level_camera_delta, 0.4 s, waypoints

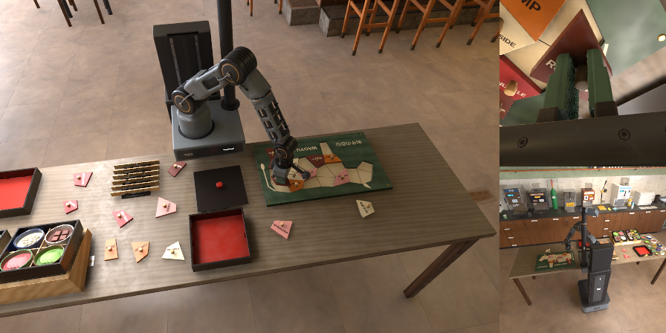R 128 1077 827, -1 100 0, -40 0 -92, 12. Base. Camera 1148, 0 77 64, 100 0 0

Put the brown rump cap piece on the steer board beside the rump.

R502529500500499500488 B500500500
